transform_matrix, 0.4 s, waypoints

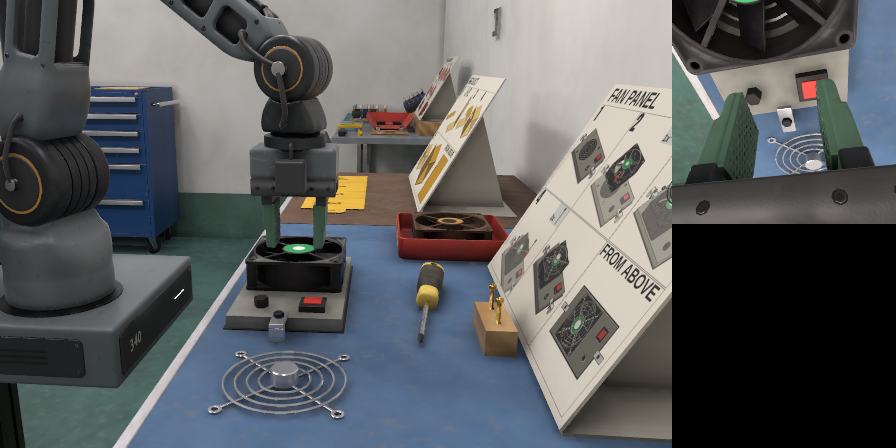R 398 -75 95, 0 1 -100, 100 2 0, 43. Base. Camera 503 -768 288, -8 97 -25, 100 9 1
matrix: -0.015 1.000 0.001 0.398 1.000 0.015 0.007 -0.075 0.007 0.001 -1.000 0.095; gripper: 0.043
base: 0.000 0.000 0.000

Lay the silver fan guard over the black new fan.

matrix: -0.016 1.000 0.000 0.410 1.000 0.016 0.001 -0.235 0.001 0.000 -1.000 0.068; gripper: 0.040
